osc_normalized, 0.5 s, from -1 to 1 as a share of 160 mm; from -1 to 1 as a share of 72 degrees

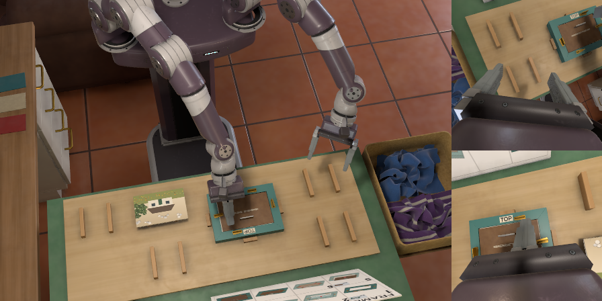R 605 33 64, 60 -1 -80, -1 -100 0, 0. L 510 341 129, 46 -31 -83, -54 -84 2, 94. Base. Camera 1215 -93 1509, -50 10 -86, 20 98 -1

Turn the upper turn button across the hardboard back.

[0.210, 0.168, -0.084, 0.000, -0.018, -0.001, 1.00, 0.003, 0.002, -0.002, 0.000, 0.000, 0.000, -1.00, 0.000, 0.000, 0.000]
